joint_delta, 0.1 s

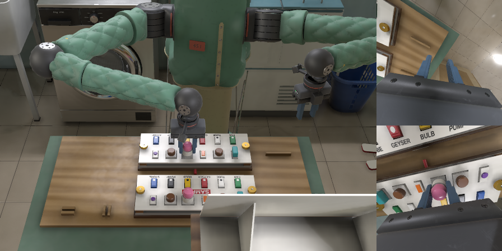R joints 103 36 -96 113 -80 87 72, 682 -50 77, 0 0 -100, 8 -100 0, 33. L joints 120 68 -101 125 108 -97 -104, 589 341 179, 0 0 -100, -34 94 -1, 38. Torso joints 516. Base. Camera 1801 -2 1232, -73 -3 -68, -6 100 2

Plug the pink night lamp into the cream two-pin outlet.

R494500496501493495499491 L500499500499500500500500 B500500500
